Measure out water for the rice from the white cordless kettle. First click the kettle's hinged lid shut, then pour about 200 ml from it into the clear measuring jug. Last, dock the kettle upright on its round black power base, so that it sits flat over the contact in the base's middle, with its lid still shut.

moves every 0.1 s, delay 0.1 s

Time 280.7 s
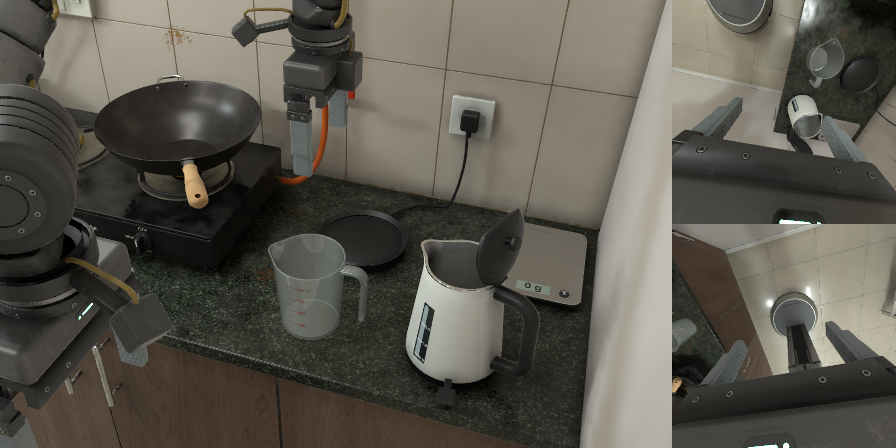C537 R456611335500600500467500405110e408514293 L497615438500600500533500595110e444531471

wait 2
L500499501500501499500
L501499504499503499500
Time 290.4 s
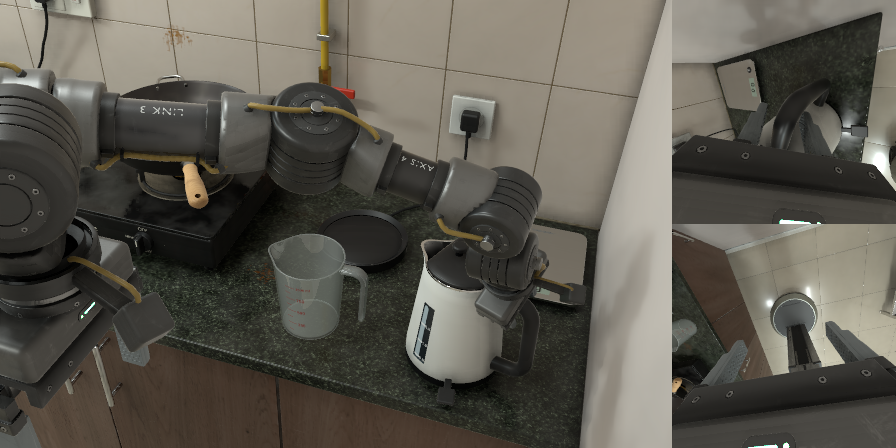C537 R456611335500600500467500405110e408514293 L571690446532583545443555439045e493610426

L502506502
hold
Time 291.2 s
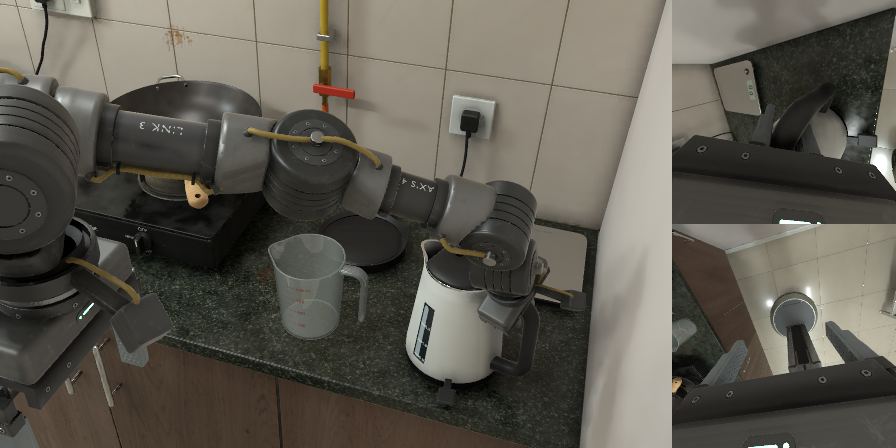C537 R456611335500600500467500405110e408514293 L572692447533583545443556439025e493612424

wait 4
L500500501
hold
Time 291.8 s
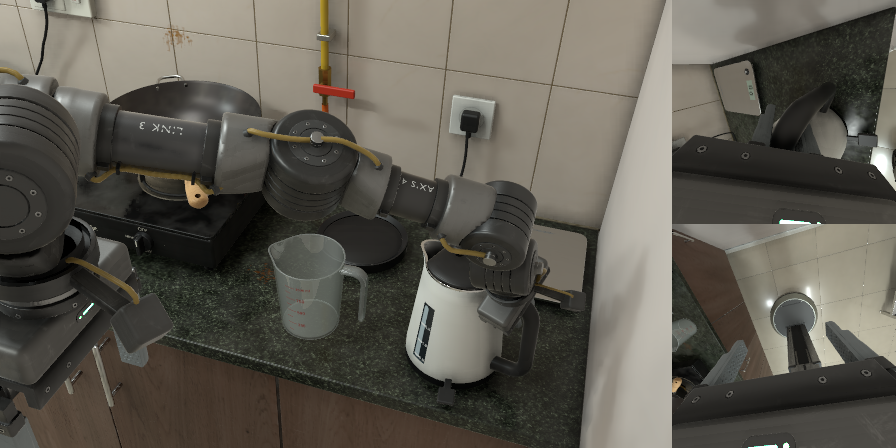C537 R456611335500600500467500405110e408514293 L572692447533583545443556439025e493612424

hold
hold
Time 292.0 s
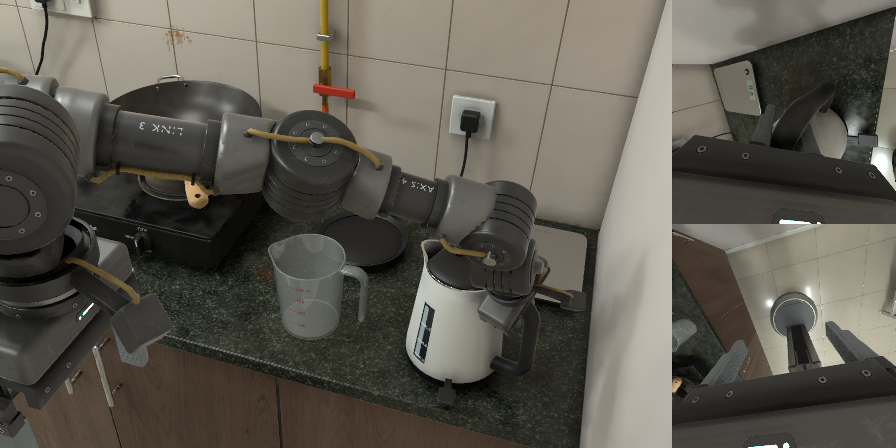C537 R456611335500600500467500405110e408514293 L572692447533583545443556439025e493612424

L495492504500497500500
L490484508500495500500
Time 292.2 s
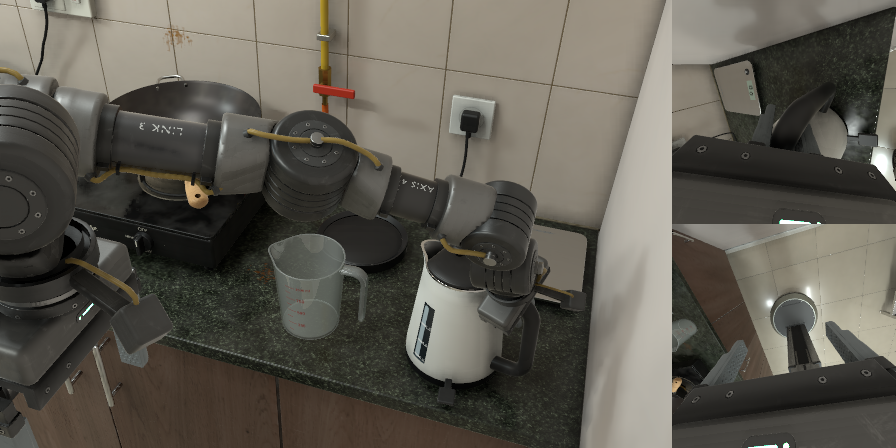C537 R456611335500600500467500405110e408514293 L572692447532583545443555439025e493612425

L488479511500494500500
L487476510499495500500
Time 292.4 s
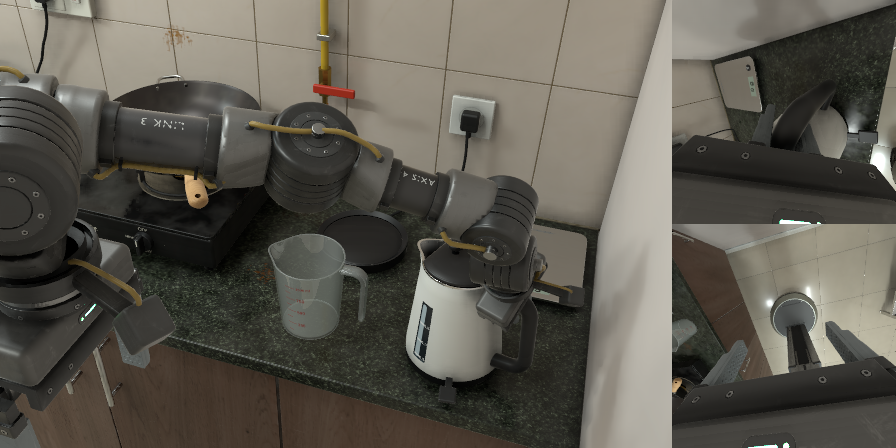C537 R457611335500600500467500405110e408514293 L570691449531583547445556438025e493610428

L487475509499495501500
L487473509500495501500
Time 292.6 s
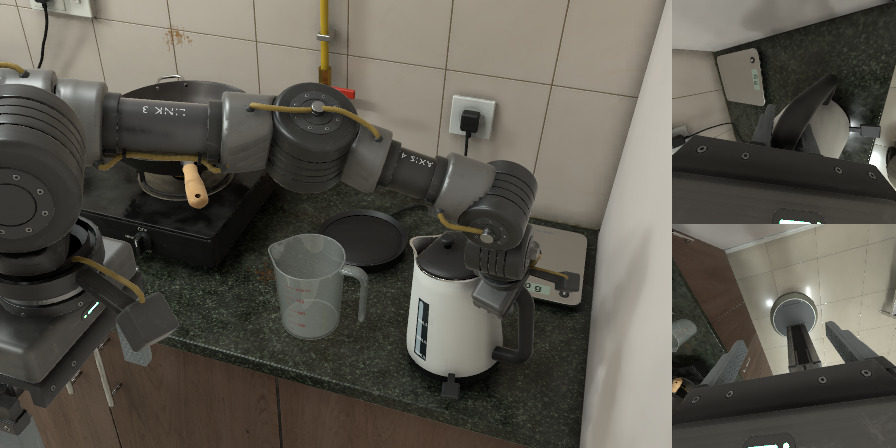C537 R457611335500600500467500405110e408514293 L568687452529583547447555435025e493607433

L487472507500494501500
L488473507501495501500
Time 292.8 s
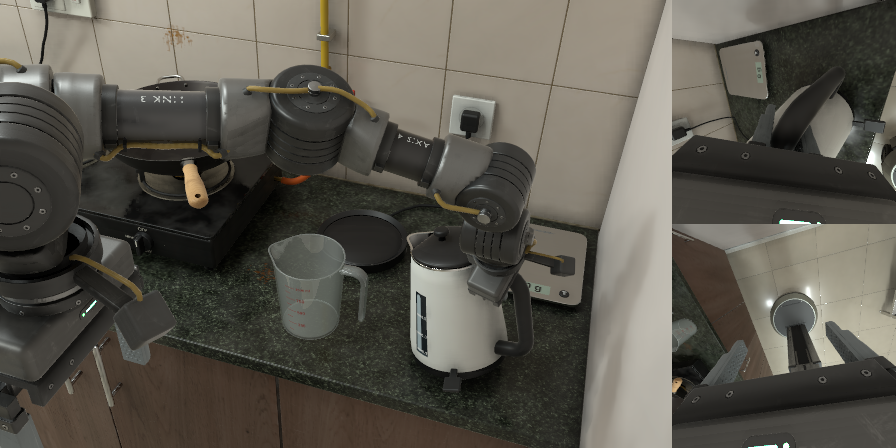C537 R456611335500600500467500405110e408514293 L565683454527584548449554433025e492603437

L491481505501497502500
hold
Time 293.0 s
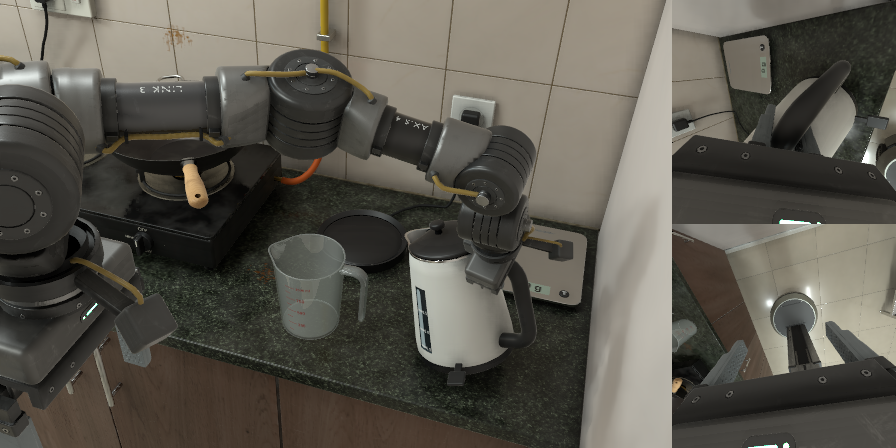C537 R457611335500600500467500405110e408514293 L563679455525584548452554431025e492600440

L497493498
L497493498
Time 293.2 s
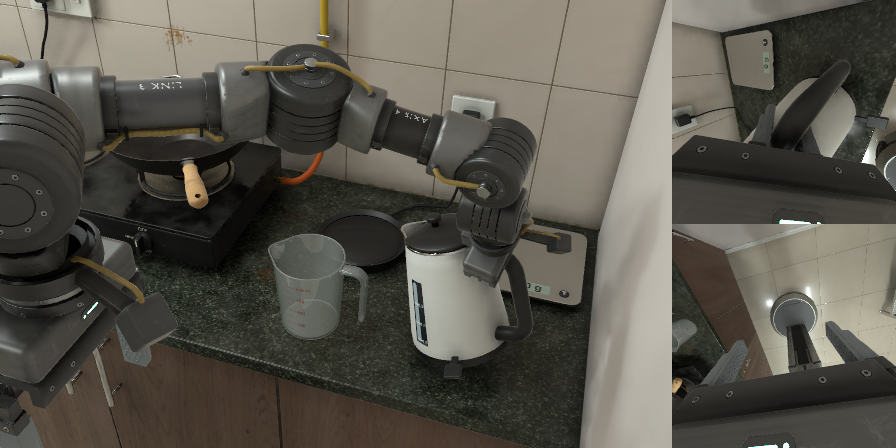C537 R456611335500600500467500405110e408514293 L563677456525584548453554430025e491600441

L497493498502500503500
hold
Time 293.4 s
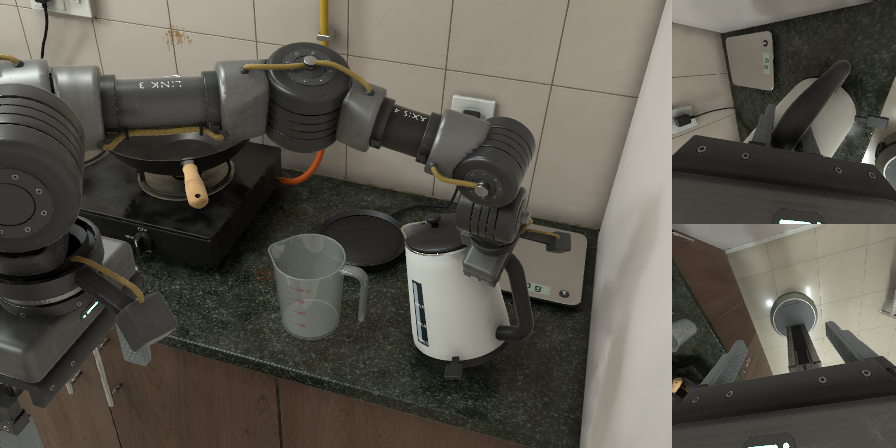C537 R457611335500600500467500405110e408514293 L563677456524584548453554430025e492599441

hold
hold
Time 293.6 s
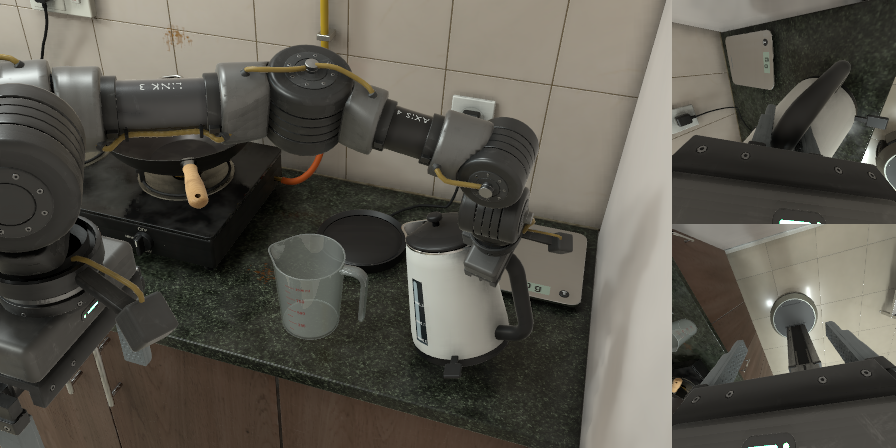C537 R457611335500600500467500405110e408514293 L563677456524584549452554431025e492599440

hold
L496494499
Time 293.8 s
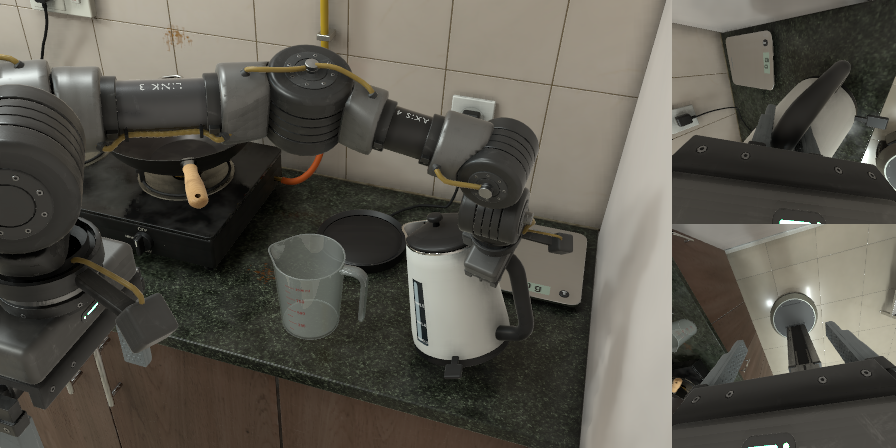C537 R457611335500600500467500405110e408514293 L563677456524584549452554431025e492599440

L495494498
L494493498
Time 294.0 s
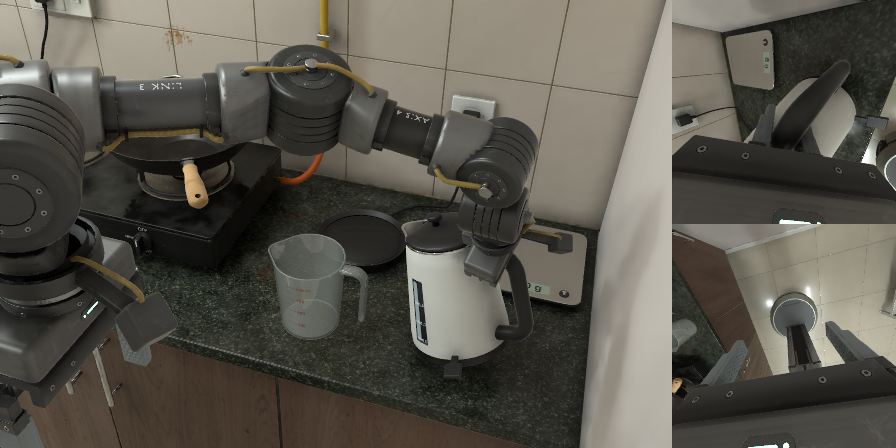C537 R457611335500600500467500405110e408514293 L563677456524584549452554431025e492599440

hold
hold
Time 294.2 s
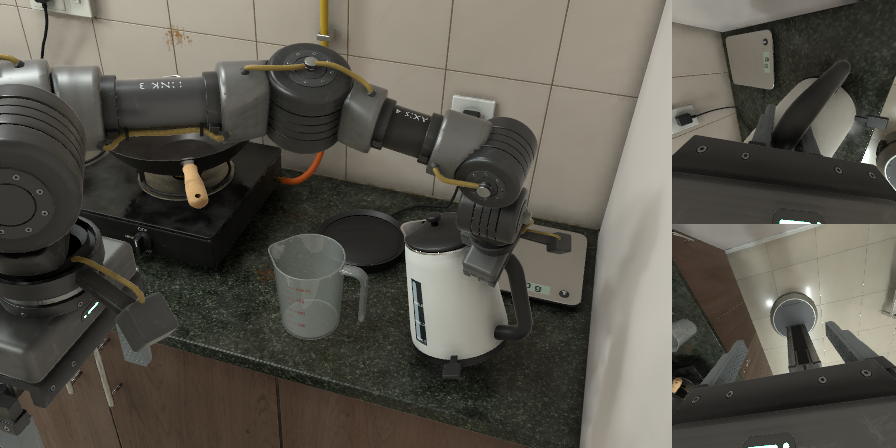C537 R457611335500600500467500405110e408514293 L562677456524584549452554431025e491599441

hold
L491489497499501500500
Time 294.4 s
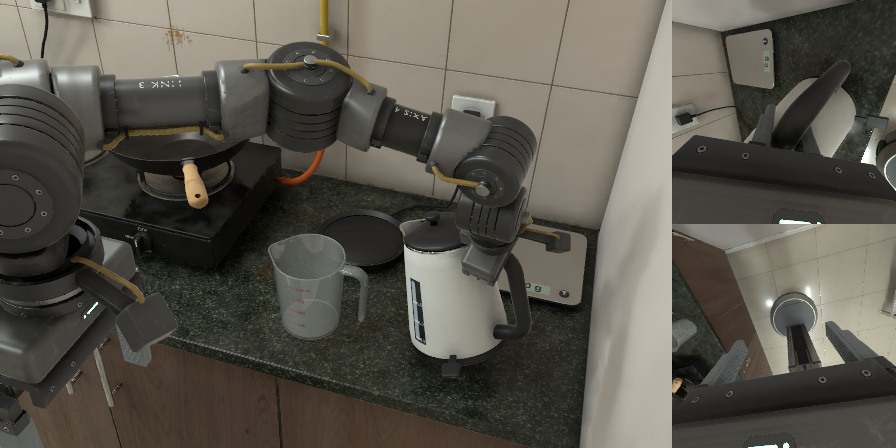C537 R457611335500600500467500405110e408514293 L562677456524584549452554431025e491599441

L485483496497501497500
Re500500501 L477475495493503493500e479481555
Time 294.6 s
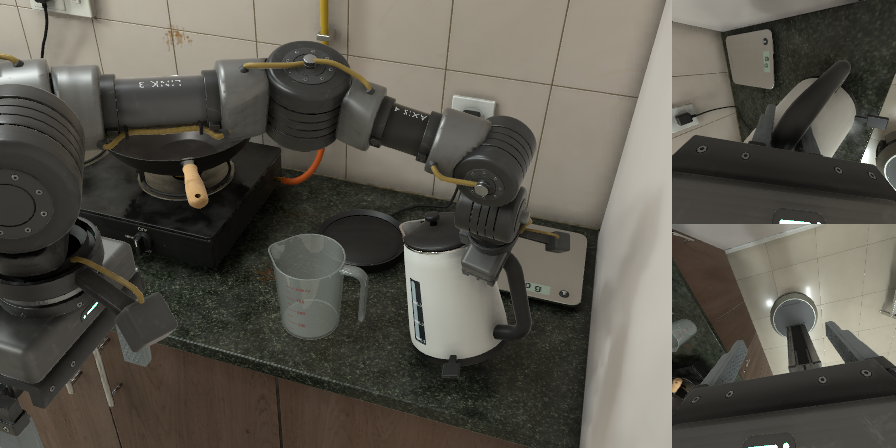C537 R457611335500600500467500405110e408514293 L561675456526584547452554430025e489597448

Re500500500 L471470493489505490500e471477563
Re500500500 L469469493487506490500e465480562
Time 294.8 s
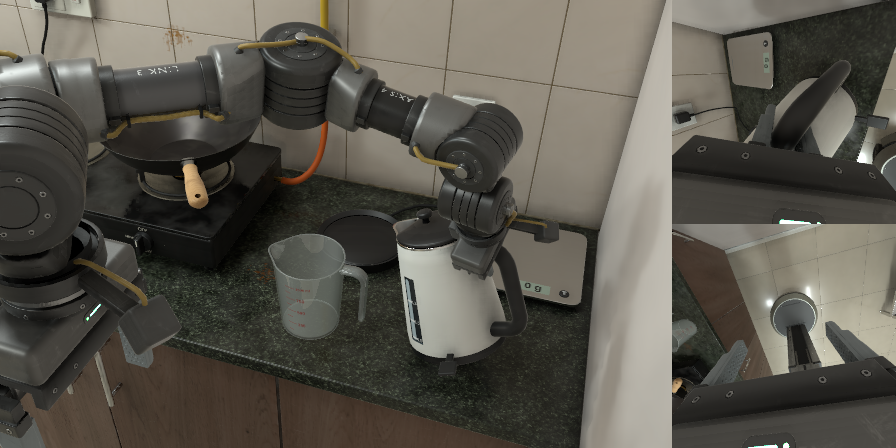C537 R457611335500600500467500405110e408514293 L558673455531585544454553429025e487595454

Re500500499 L472472492488506490500e464488553
Re500500499 L478476492488507490500e464496547
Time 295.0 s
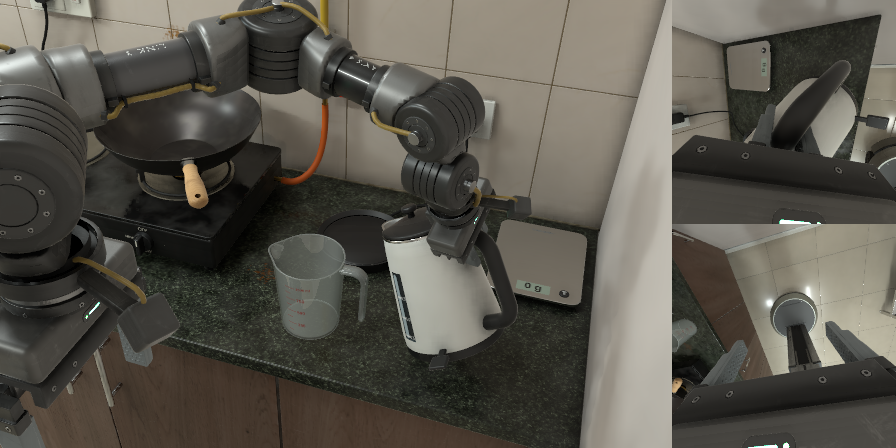C537 R457611335500600500467500405110e408514293 L552667454540585534455550426025e480591467

Re500500498 L483478490488507489500e462500544
Re500500499 L484479491487508489500e459504541
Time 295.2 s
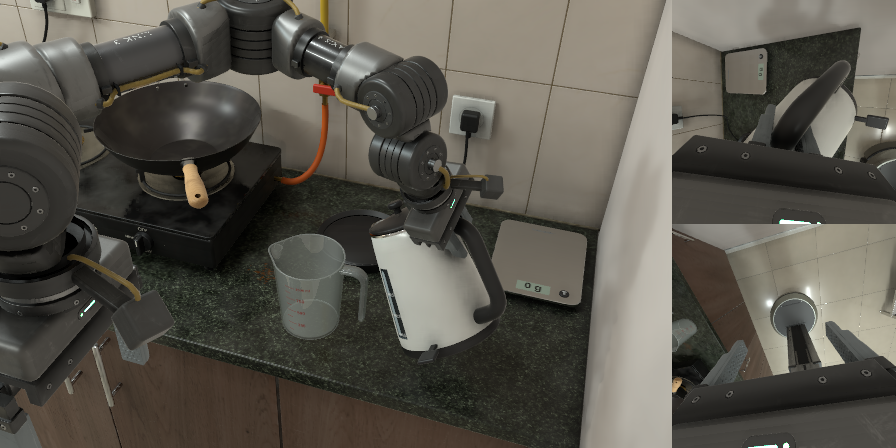C537 R456611335500600500467500405110e408514293 L547662452550584522455546423025e468591481

Re500500499 L484479492487508488500e458506538
Re500500500 L483478493487508488500e456506535
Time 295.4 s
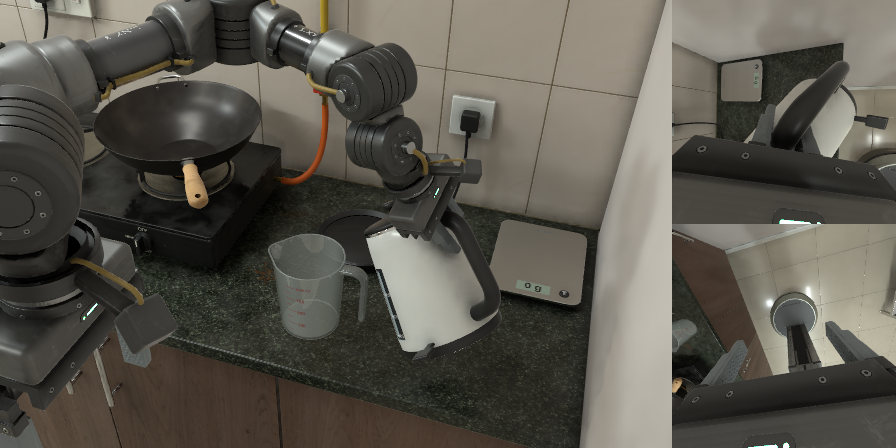C537 R457611335500600500467500405110e409514293 L544659451557581511455543422025e460592489

L483478492487508488500e455506531
Re499499502 L483479491486509487500e452506530
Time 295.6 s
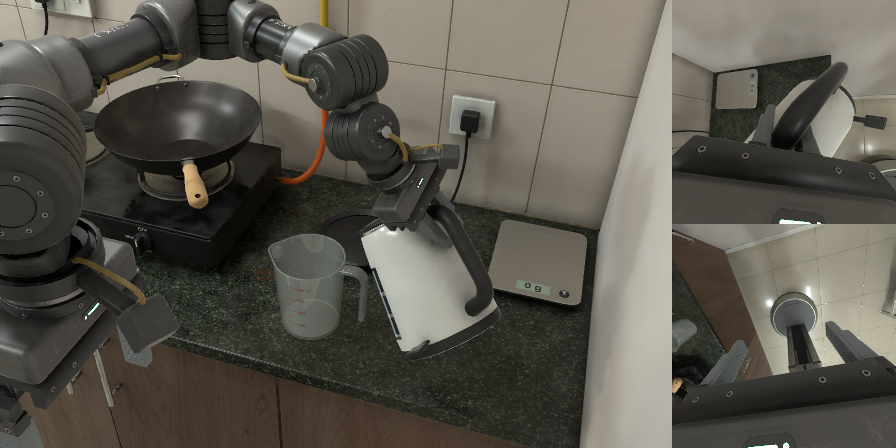C537 R457611335500600500467500405110e409513293 L541656450564577502454540421025e452594495

L483481492486509487500
L483484492486508487500
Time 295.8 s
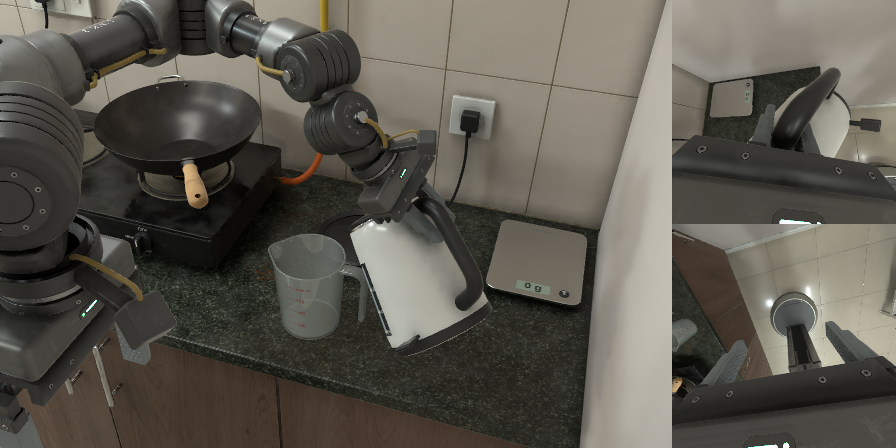C537 R456611335500600500467500405110e409514293 L538654449570571491452537420025e443595500

L482483494486508486500
L478485495485508486500e451503517
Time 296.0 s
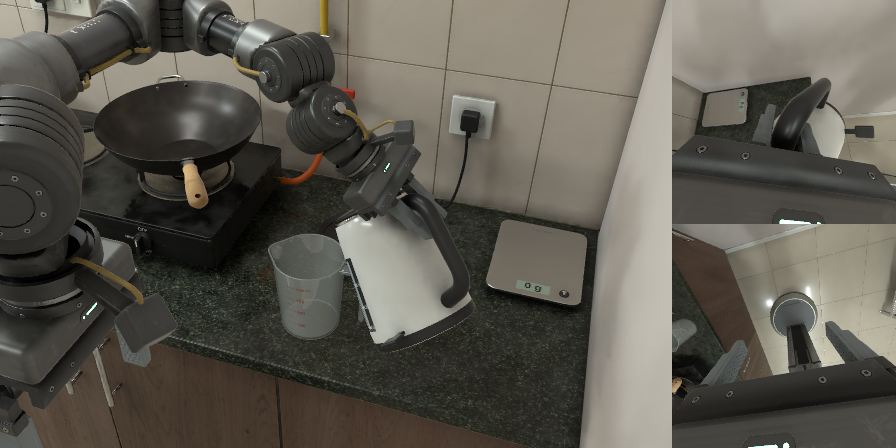C537 R456611335500600500467500405110e408514293 L535652448574566484452535420025e439595502

L475485496485507487500
L472486496485506488500
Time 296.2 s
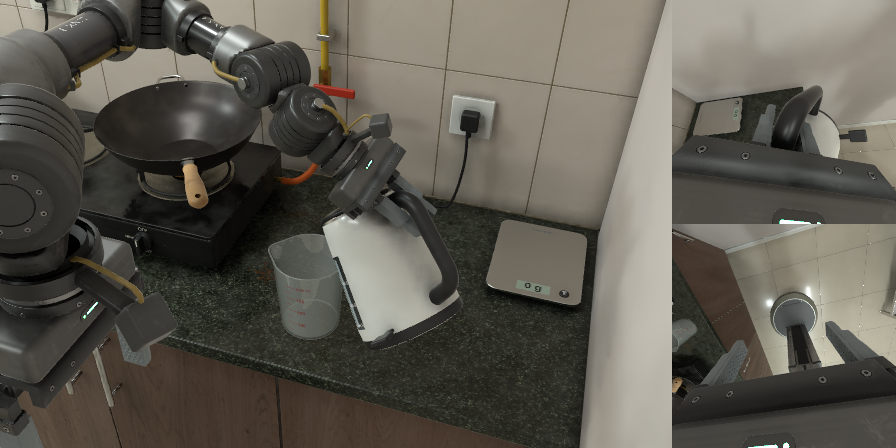C537 R456611335500600500467500405110e408514293 L530650447580554472450531419025e425596507

L470488497487506489500
L475490498490504492500
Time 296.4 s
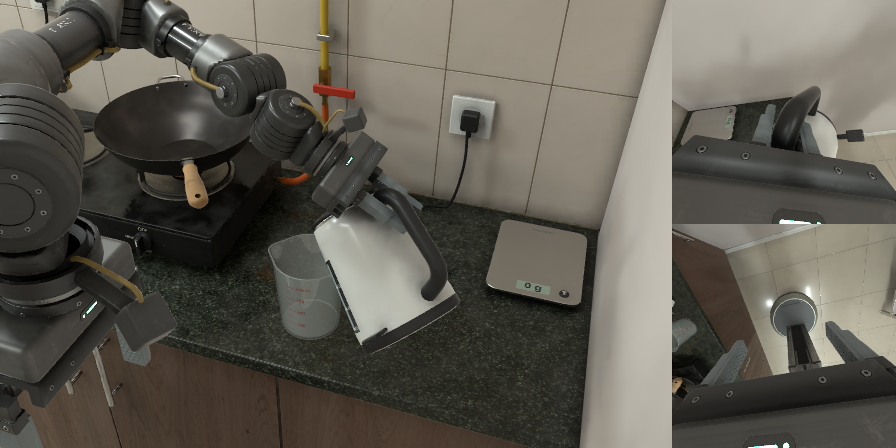C537 R456611335500600500467500405110e408514293 L525648447582544464450527418025e418596508

L482491499492503494500
L489492501493501495500
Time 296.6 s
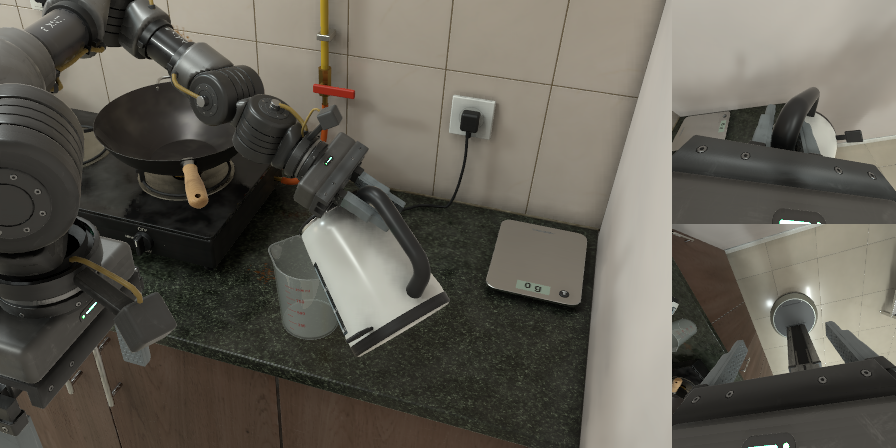C537 R456611335500600500467500405110e408514293 L520647446583538460449525418025e414595509

L493492504493500495500
L495491506493500495500
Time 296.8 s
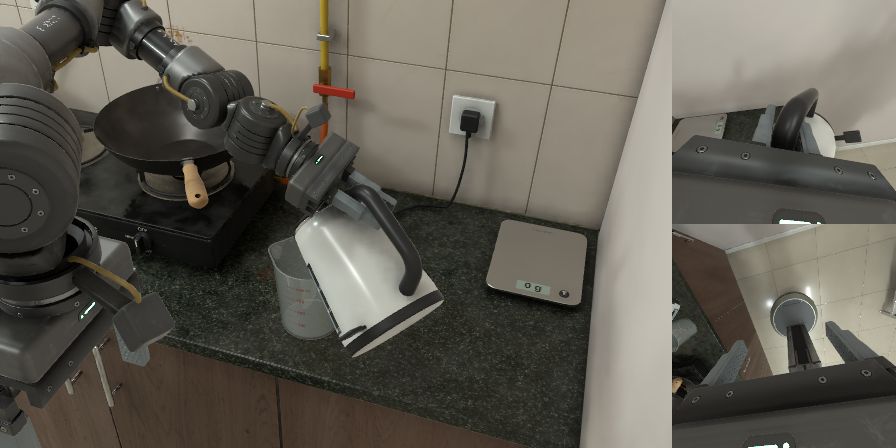C537 R456611335500600500467500405110e408514293 L519646447584535458449524417025e413596509

L494492505493500495500
L494493503494500495500
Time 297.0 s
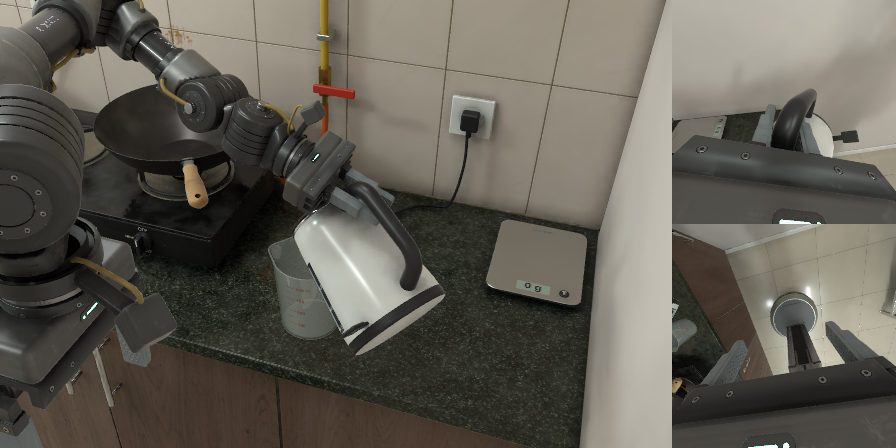C537 R457611335500600500467500405110e408514293 L518645449585530457450521416025e411596510

L495494502495500497500
hold
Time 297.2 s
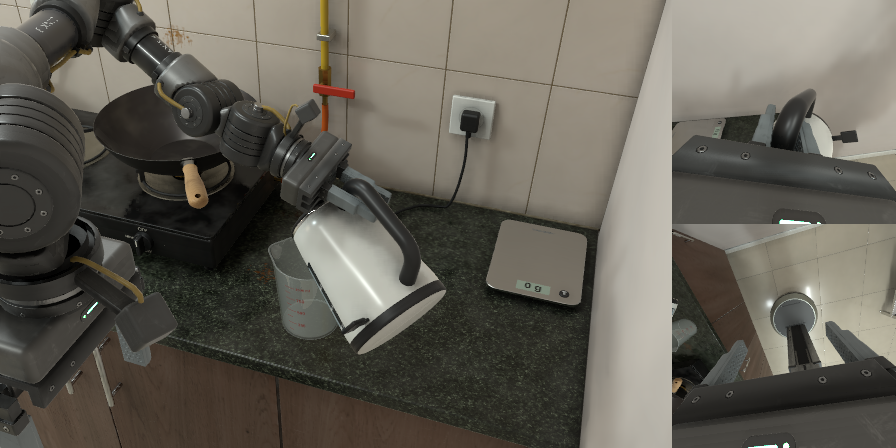C537 R456611335500600500467500405110e408514293 L517645449586526456450520416025e410596510

L498495500498500498500
L498495499498500497500
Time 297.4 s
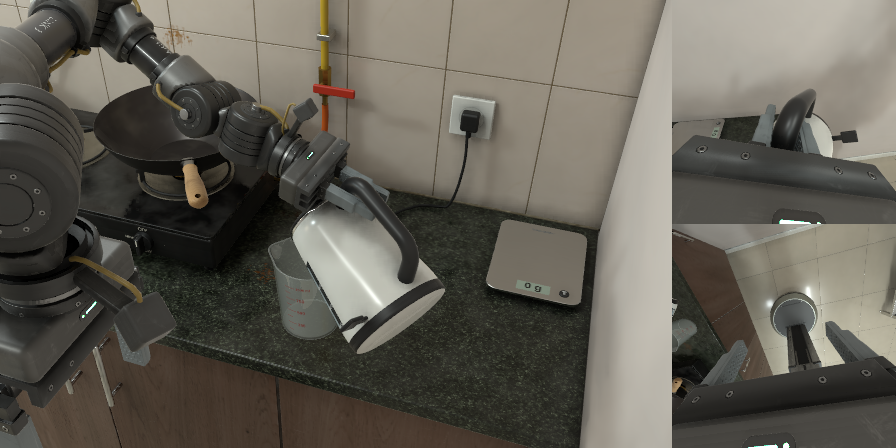C537 R456611335500600500467500405110e408514293 L517645450586526455450519415025e410596510

L498495499
hold
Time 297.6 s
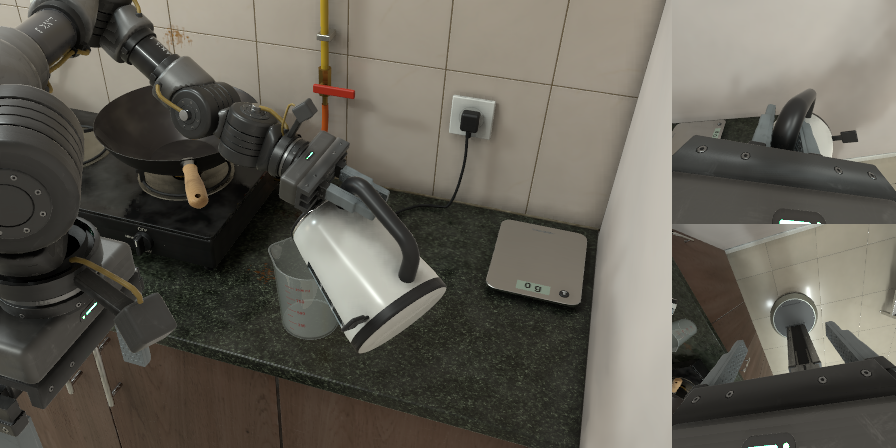C537 R456611335500600500467500405110e408514293 L517645450586524455450519415025e410596510

hold
hold
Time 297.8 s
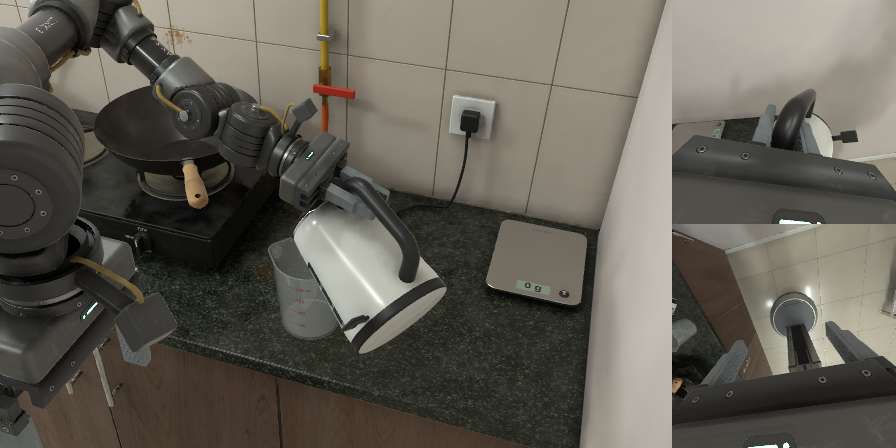C537 R456611335500600500467500405110e408514293 L517645450586524455450519415025e410596510

hold
L499495497
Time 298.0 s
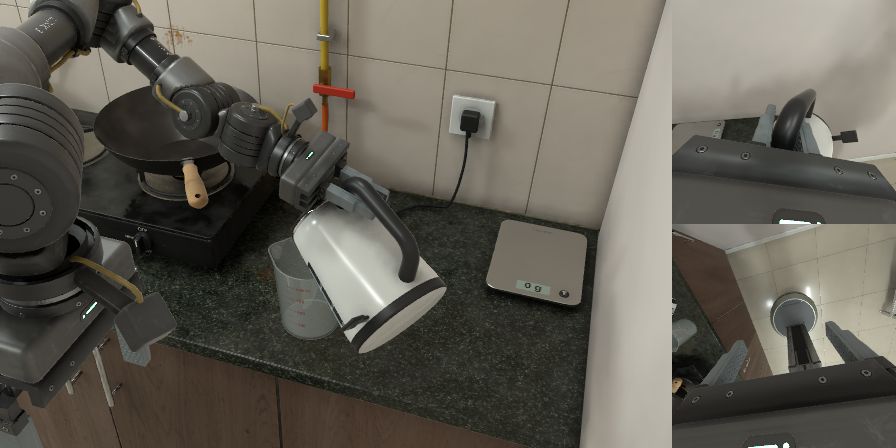C537 R456611335500600500467500405110e408514293 L517645450586524455450519415025e410596510

hold
hold
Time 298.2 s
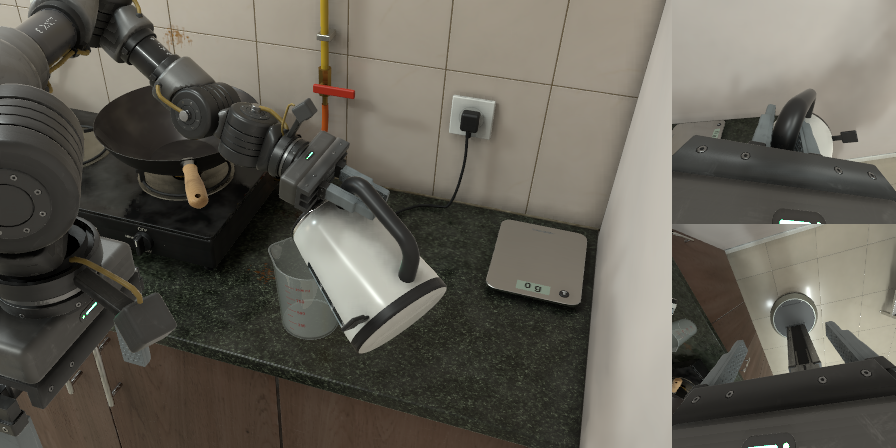C537 R456611335500600500467500405110e408514293 L517645449586524455450520415025e411596510

hold
L498496499498500498500
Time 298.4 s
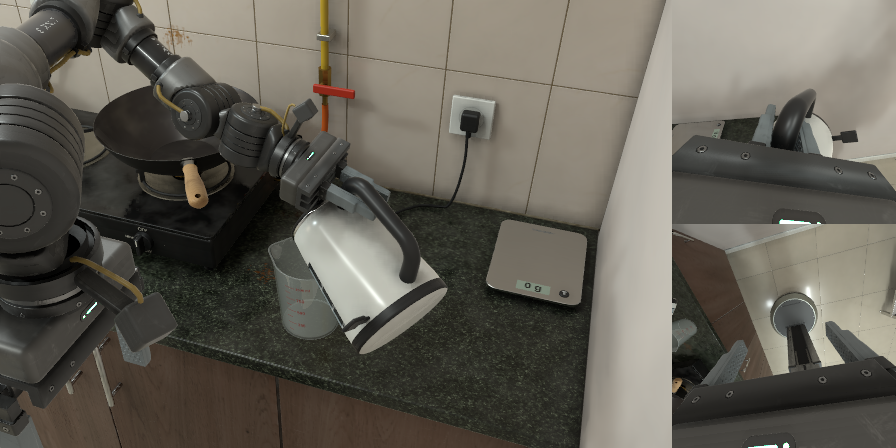C537 R456611335500600500467500405110e408514293 L517645449586524455450519415025e411596510

hold
hold
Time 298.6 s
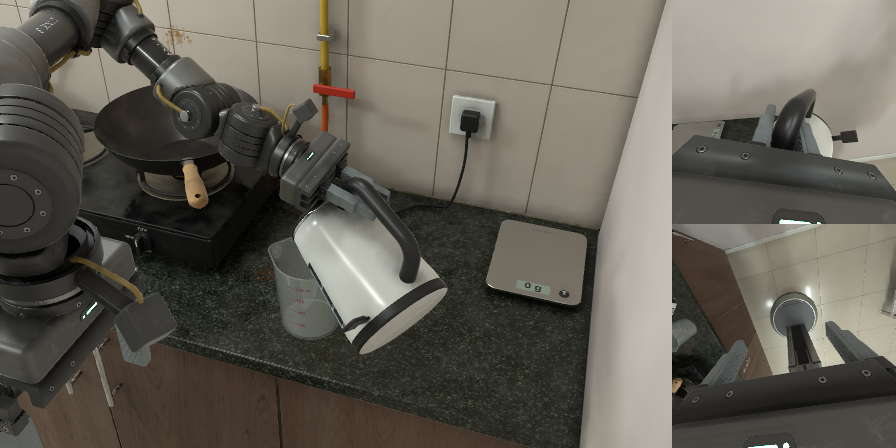C537 R456611335500600500467500405110e408514293 L517645449586524455450520415025e411596510

hold
hold
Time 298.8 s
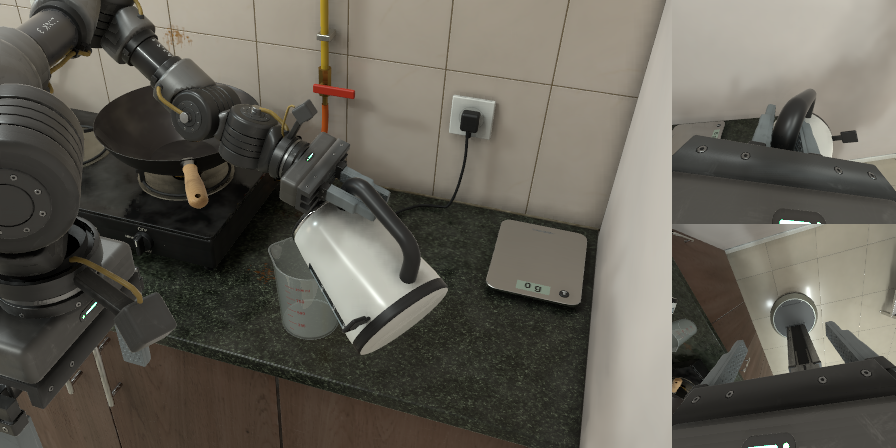C537 R456611335500600500467500405110e408514293 L517645449586524455450520415025e411596510

hold
hold
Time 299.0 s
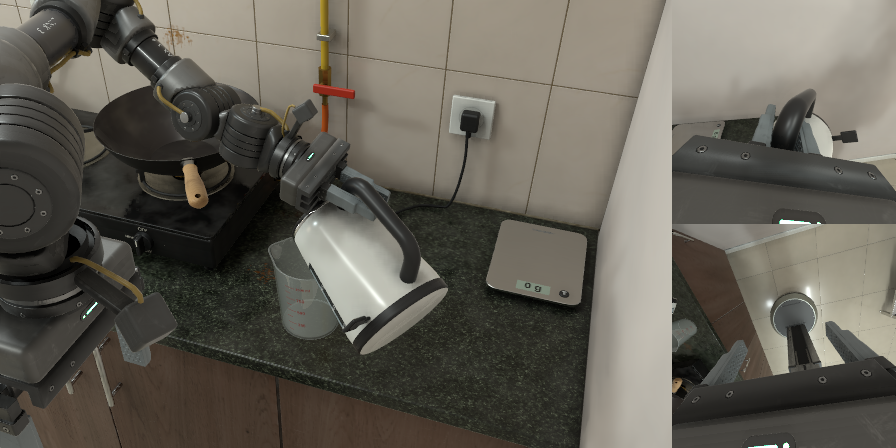C537 R456611335500600500467500405110e408514293 L517645449586524455450519415025e411596510

hold
hold
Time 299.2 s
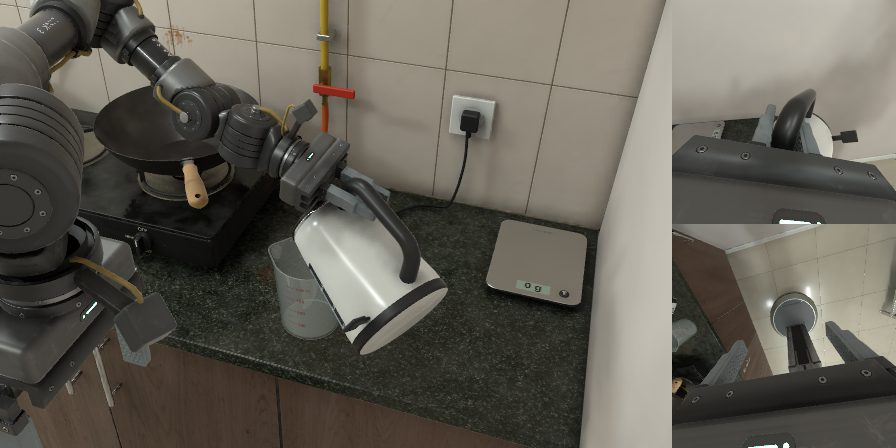C537 R456611335500600500467500405110e408514293 L517645449586524455450519415025e411596510

hold
hold
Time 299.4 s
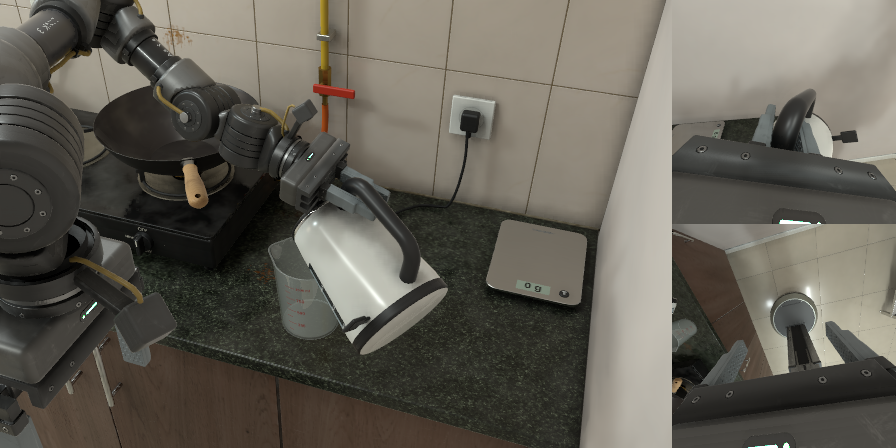C537 R456611335500600500467500405110e408514293 L517645449586524455450519415025e411596510

hold
hold
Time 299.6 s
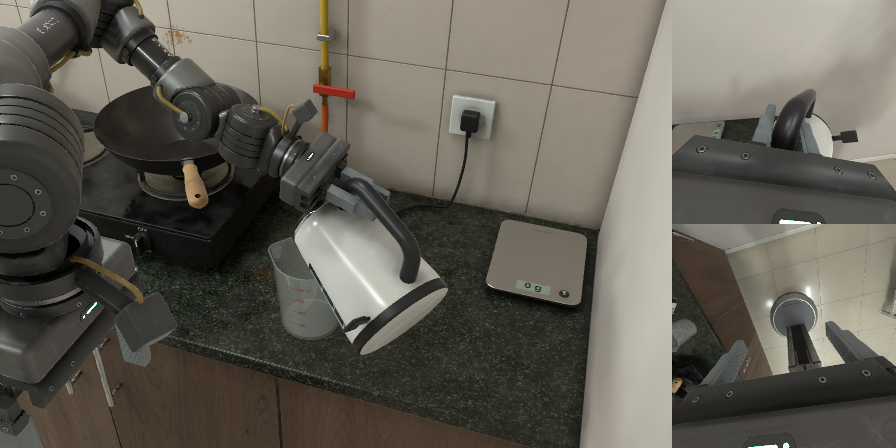C537 R456611335500600500467500405110e408514293 L517645449586524455450519415025e411596510

hold
hold
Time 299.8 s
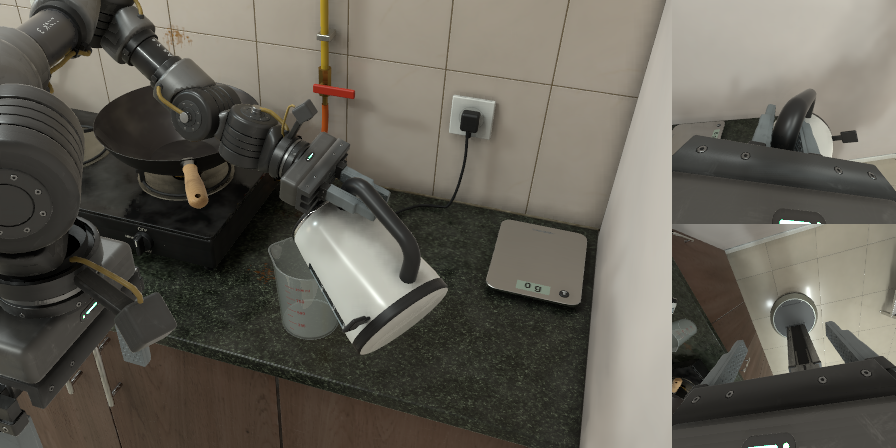C537 R456611335500600500467500405110e408514293 L517645449586524455450519415025e411596510

hold
L497494500496501497500
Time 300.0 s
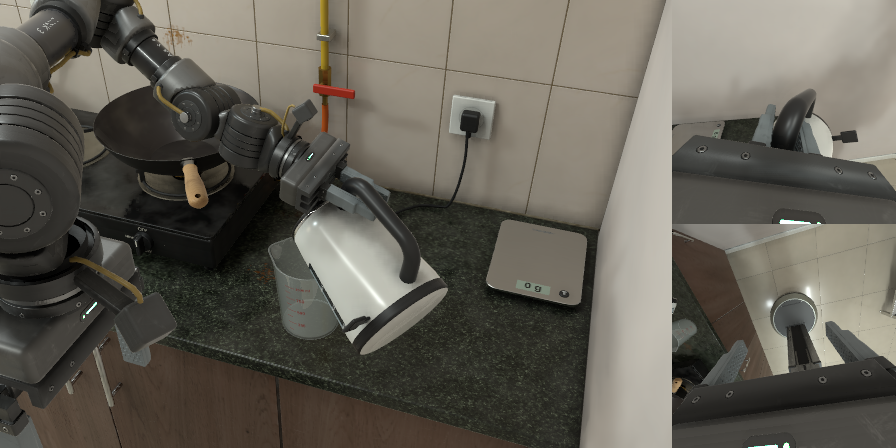C537 R456611335500600500467500405110e408514293 L517645449586524455450519415025e411596510

L496493502494502496500
L496493504493502495500
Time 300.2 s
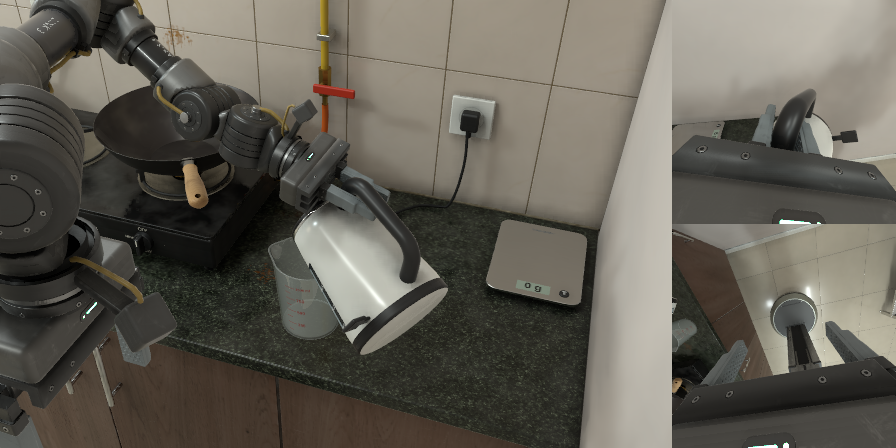C537 R456611335500600500467500405110e408514293 L517645449586523454450519415025e411596510

L495494504494501495500
L495494504495501496500e494504501
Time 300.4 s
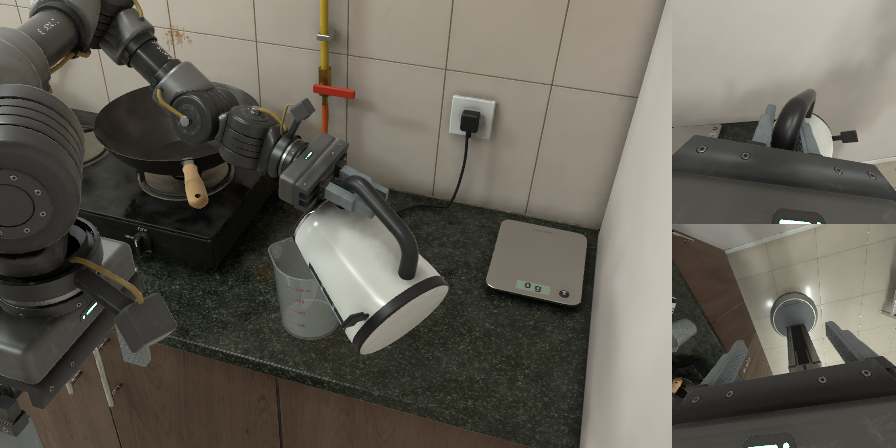C537 R456611335500600500467500405110e408514293 L516644451586517452449516416025e410597510

L495494503496501497500
L496493502496500496500
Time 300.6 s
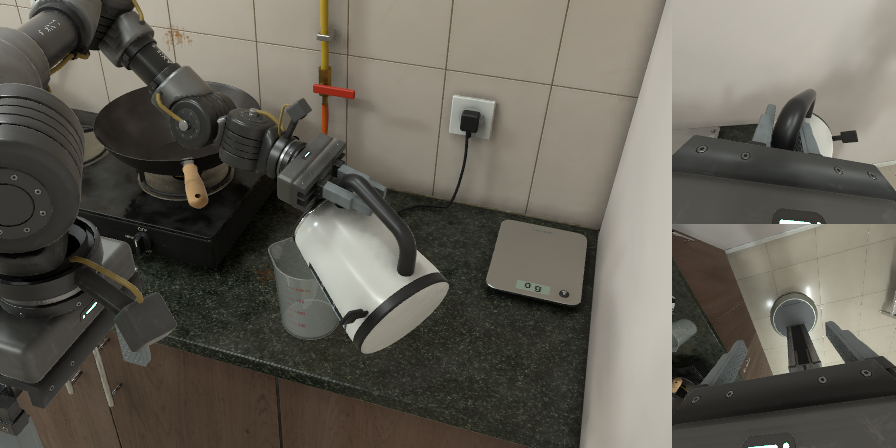C537 R457611335500600500467500405110e408514293 L516644452586515451448515416025e409598510

L496495502495500496500
L496494502495500497500
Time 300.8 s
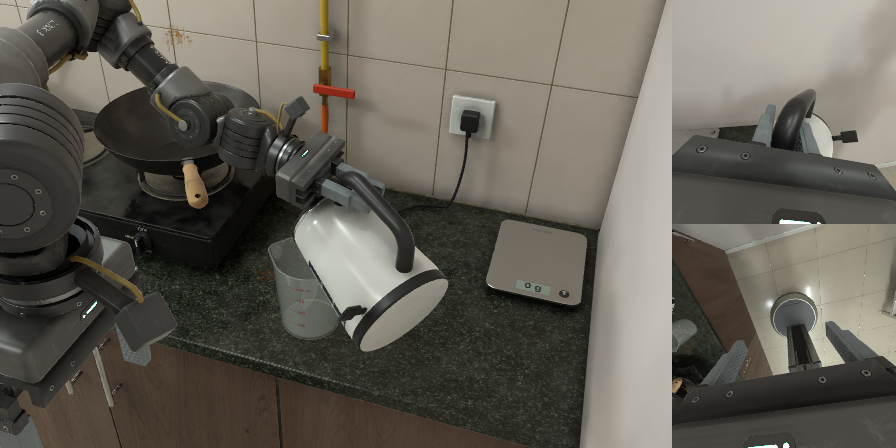C537 R456611335500600500467500405110e408514293 L515644452586513450449515415025e409598510

L496494502495500497500
L496493502495500497500
